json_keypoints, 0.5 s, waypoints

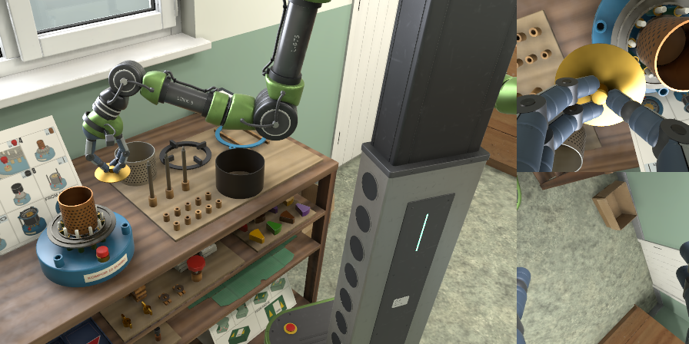R 211 -215 226, 55 3 -84, 84 5 55, 126, tips 0 -75 146, 12 74 147, -12 74 147. L 215 651 242, 1 0 -100, -4 100 0, 2, tips 0 11 145, 12 -12 147, -12 -6 146. Base. Camera -818 644 909, 77 -29 -57, -33 -94 3
{"right": {"points": [146.0, -218.4, 327.0, 150.4, -218.5, 186.6, 272.5, -211.7, 266.4], "thumb": [0.0, -74.9, 145.6], "index": [11.5, 73.7, 146.7], "middle": [-11.5, 73.7, 146.7]}, "left": {"points": [213.9, 651.7, 361.9, 214.2, 662.3, 241.9, 215.0, 639.9, 242.0], "thumb": [0.0, 10.6, 145.3], "index": [11.5, -11.6, 147.1], "middle": [-11.5, -6.2, 145.5]}, "base": [0.0, 0.0, 0.000]}

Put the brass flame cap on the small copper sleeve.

{"right": {"points": [145.8, -217.7, 327.1, 150.3, -217.8, 186.7, 272.4, -211.0, 266.6], "index": [11.5, 73.6, 146.8], "middle": [-11.5, 73.6, 146.8]}, "left": {"points": [178.0, 743.2, 347.7, 177.2, 753.5, 227.7, 179.7, 733.7, 227.6], "thumb": [0.0, -0.3, 140.9], "index": [11.5, 2.4, 141.1], "middle": [-11.5, -1.5, 143.5]}}
